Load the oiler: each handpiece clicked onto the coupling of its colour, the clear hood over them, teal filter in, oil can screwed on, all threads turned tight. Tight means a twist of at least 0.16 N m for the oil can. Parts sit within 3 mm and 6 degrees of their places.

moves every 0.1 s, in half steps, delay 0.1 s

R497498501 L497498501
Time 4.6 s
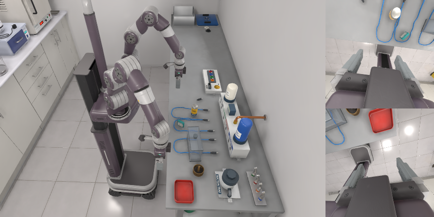C545 R495735393500600501491501400094e462627429 L523736543500600500491500400094e480624549

B501499497
B503498489
B506496478
B508494467
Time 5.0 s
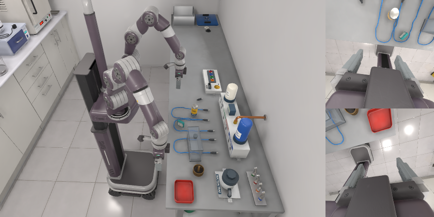C545 R493735391500600501489501401094e462627428 L524736540500600500489500401094e481624548

B511492456
B513490446
B516489438
B517487431
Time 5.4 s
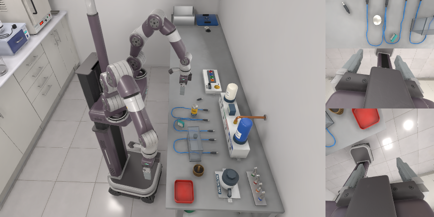C545 R481735379500600501476501403094e456627421 L532736522500600500475500403094e489624538

B519486425
B519485421
B520485419
B520484418
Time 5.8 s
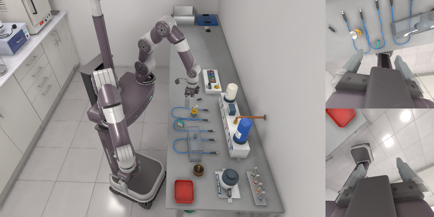C545 R455735361500600501452501412094e439627407 L540736487500600500452500412094e503624510

B520484418
B519485420
B519486424
B518487430
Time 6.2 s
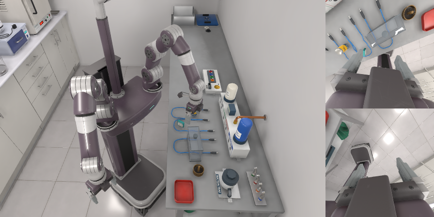C545 R427735350501600501433501426094e422627399 L538736454500600500433500426094e508624485

B516488438
B513490446
B511491455
B509493465
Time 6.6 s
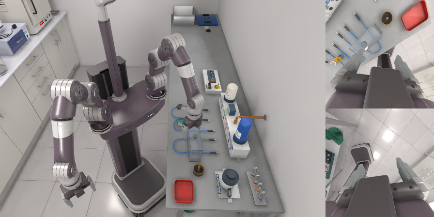C545 R408735347501600501423501436094e412627396 L534736433500600500423500436094e508624470

B506496476
B503498487
B503499491
B507500483
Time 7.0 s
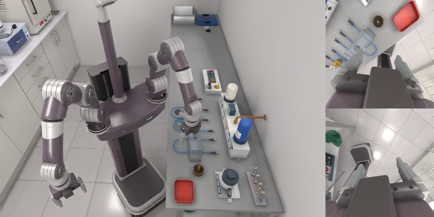C545 R399735347501600500419501441094e406627395 L531736424500600500419500442094e508624461

B513500466
B519498450
B524497438
B527497432
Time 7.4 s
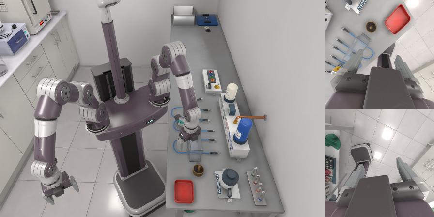C545 R389735348500600500413500450094e401627394 L528736411500600500413500451094e509624452

B527497431
B525497436
L500498506 B521498445
B516499458
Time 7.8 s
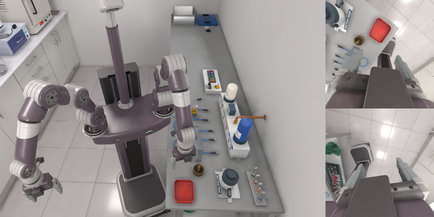C545 R369735349501600500405501470094e389627394 L518736382500600500405500470094e507624425

B509500476
hold
hold
hold
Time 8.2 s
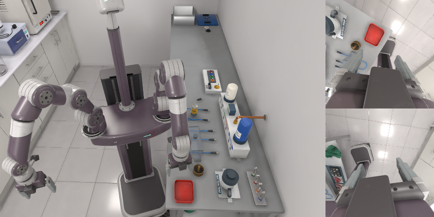C545 R364735351501600500404501474094e387627395 L515736378500600500403500474094e506624420

hold
hold
L520504502500496500460
L544510506498490499460
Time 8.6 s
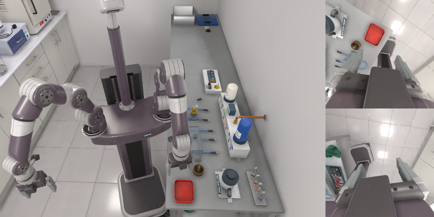C545 R365735351501600500404501474094e387627394 L515736378500600500404500474094e506624420

L574518512496482499460
L596524515496476499476
L613526514494468498500
L620530514495464496500
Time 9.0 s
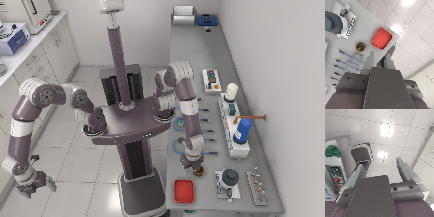C545 R365735351501600500404501474094e387627394 L531740380500600498408499460031e513626419

L624530513494460494500
L625530516494456494500
L625530516494454494500
L625530516496454492500
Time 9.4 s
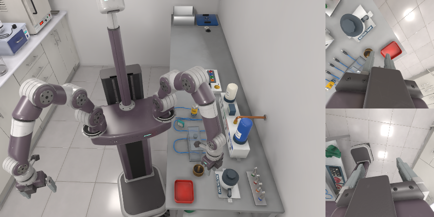C545 R365735351501600500404501474094e387627394 L560748383504600494426499432031e531634418

L625530516496452492500
L627530517495452490500
L627530517495452490500
L625528516497454491500
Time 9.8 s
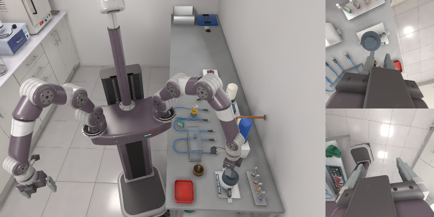C545 R365735351501600500404501474094e387627394 L586755386511599494453499412031e545644418

L625528518497456491500
L625530518499458491500
L621528517499460491500
L613526514499466491500
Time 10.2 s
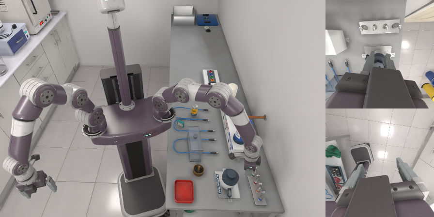C545 R365735351501600500404501474094e387627394 L611761390516599497482500402031e558657419

L597522513499474491500
L578516513500480494500
L554510509499486496500
L536506506499492496500
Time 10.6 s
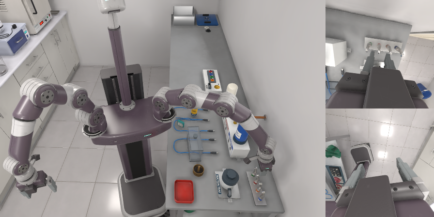C545 R365735351501600500404501474094e387627395 L628765392519598500497500400031e565670420

L518502502
L506498502
hold
hold
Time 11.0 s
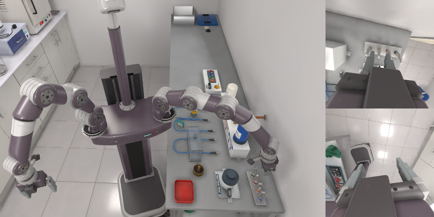C545 R365735351501600500404501474094e387627394 L630766393521598500498500400031e566672420

hold
hold
hold
L497496501
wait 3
L491512501500498500500
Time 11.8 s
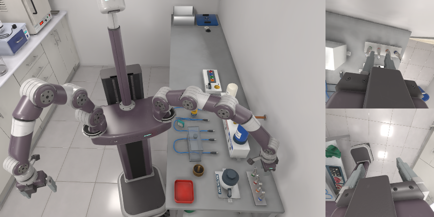C545 R365735351501600500404501474094e387627394 L630766392521598500498500400031e566672420

L485530499
L487556500
L494574500
L497584501
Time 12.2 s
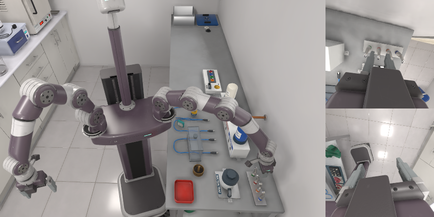C545 R365735351501600500404501474094e387627394 L629772392521598500499500400031e567676419

L499580502
L499570502
L497554501
L497538501
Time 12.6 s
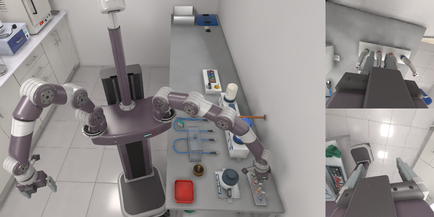C545 R365735351501600500404501474094e387627394 L628789392520598500499500400031e568690418

L499526502
L499512502
hold
hold
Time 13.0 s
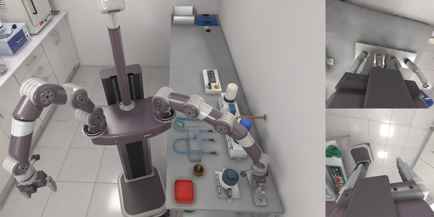C545 R365735351501600500404501474094e387627395 L628795392521598500499500400031e568696418

L497498501500500500469
hold
hold
L499498502
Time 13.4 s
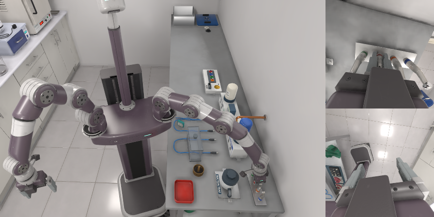C545 R365735351501600500404501474094e387627394 L628795392521598500499500400019e568696418

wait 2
L499480502
L499458502
L499428502
L497410503
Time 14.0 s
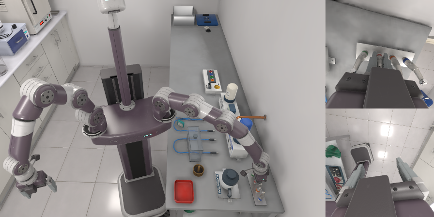C545 R365735351500600500404501474094e387627394 L629792392521598500499500400019e568692418

L495396503
L487396506
L467402517
L446416529
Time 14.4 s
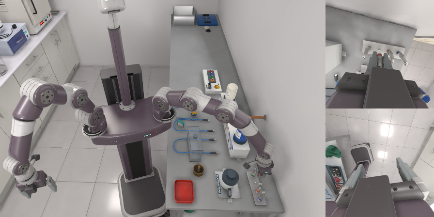C545 R365735351500600500404501474094e387627395 L628772392521598500499500400019e566675419

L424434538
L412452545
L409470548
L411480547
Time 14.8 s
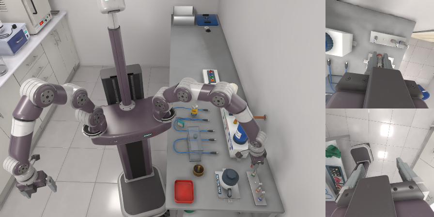C545 R365735351500600500404501474094e387627394 L614758399522598500499500400019e557654423

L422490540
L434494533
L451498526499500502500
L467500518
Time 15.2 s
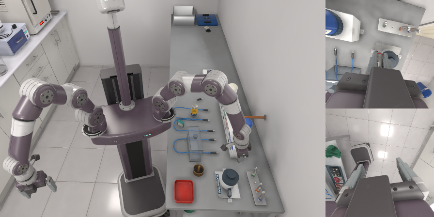C545 R365735351501600500404501474094e387627394 L598756407521598500499500400003e549644427

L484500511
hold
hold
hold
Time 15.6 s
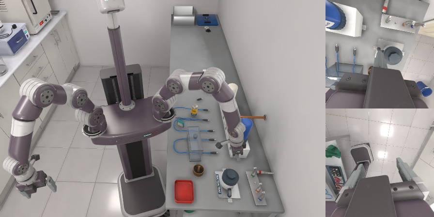C545 R365735351501600500404501474094e387627394 L594756409521598499499500400000e547642429

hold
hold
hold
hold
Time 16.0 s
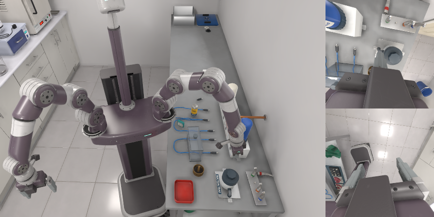C545 R365735351501600500404501474094e387627394 L594756409521598499499500400000e547642429

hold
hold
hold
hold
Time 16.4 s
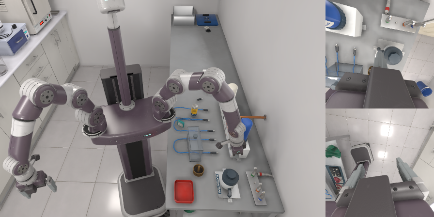C545 R365735351501600500404501474094e387627394 L594756409521598500499500400000e547642429

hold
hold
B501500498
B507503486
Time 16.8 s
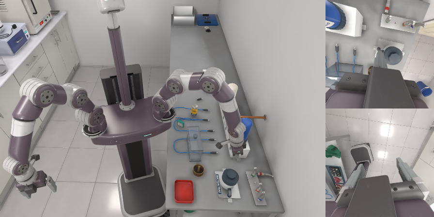C545 R365735351501600500404501474094e387627394 L594756409521598500499500400000e547642428

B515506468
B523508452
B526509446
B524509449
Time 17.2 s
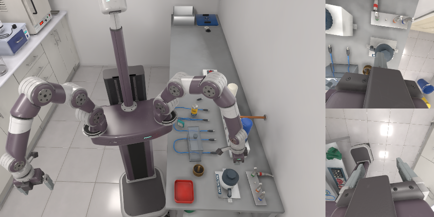C545 R360735355501600500402501481094e386627395 L592755394521598497491499400000e548642416

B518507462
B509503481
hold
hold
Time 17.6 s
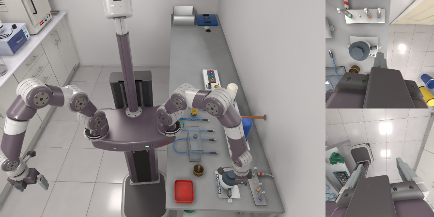C545 R354735357500600500400501493094e384627396 L589756370520598496480500402000e547642399

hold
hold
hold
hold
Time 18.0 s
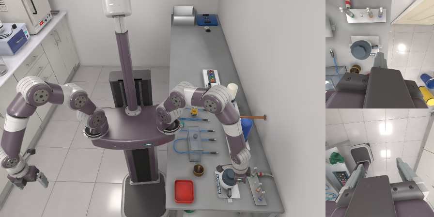C545 R353735358501600500400501492094e384627396 L589756371520598495480500402000e547642399

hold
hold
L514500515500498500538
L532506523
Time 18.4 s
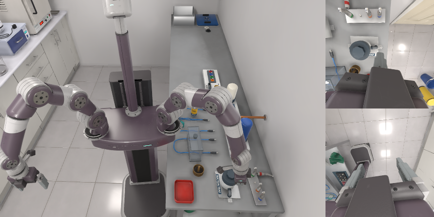C545 R353735357501600500400501492094e384627396 L589756371520598496480500402000e547642399

L555512537500496500500
L572514549499492502500
L582514557499490502500
L586516560500490500500
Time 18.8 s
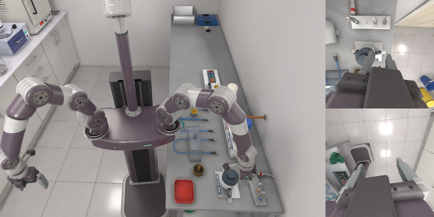C545 R353735357501600500400501492094e384627396 L599758378520598496483500401038e554645402

L586516560502490501500
L586518560502488501500
L584520559502488501500
L584522559500488500500
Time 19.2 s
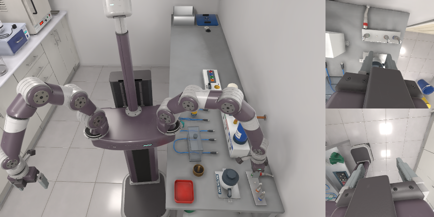C545 R354735358501600500400501492094e384627396 L617762390518598498491500400038e565652409

L582524558500490500500
L579528555500492500500
L565532547501492498500
L549532535501494498500
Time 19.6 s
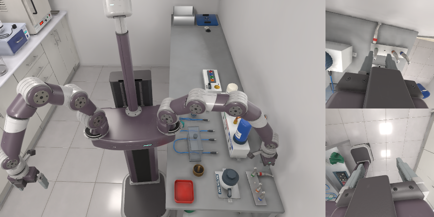C545 R354735358501600500400501492094e384627396 L636768403517599499498500400038e576667417

L530528523501496498500
L515524511
L505512504501498498500
L501502503
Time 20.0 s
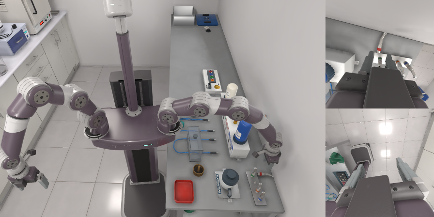C545 R354735358501600500400501492094e384627396 L641774407517599500501500400038e579673419

hold
L497498501
L498500499
L503516499500502500500
L509536499
